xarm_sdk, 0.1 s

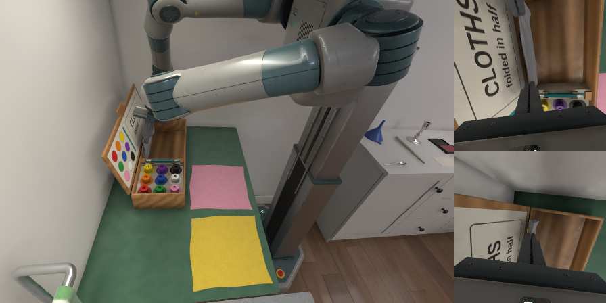R 606 -326 922, 27 0 -96, -96 0 -27, 2. L 607 -150 921, 28 0 -96, -96 0 -28, 2. Camera 429 639 1546, -17 -74 -65, -98 13 12
right.set_servo_cartesian([606.2, -325.6, 922.0, -164.2, 0.0, -90.0])
right.set_gripper_position(16)
left.set_servo_cartesian([607.4, -149.6, 921.3, -163.9, 0.0, -90.0])
left.set_gripper_position(16)

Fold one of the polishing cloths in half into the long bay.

right.set_servo_cartesian([606.6, -325.4, 917.8, -164.0, -0.1, -90.0])
right.set_gripper_position(21)
left.set_servo_cartesian([607.7, -149.7, 917.1, -163.8, -0.2, -90.0])
left.set_gripper_position(22)
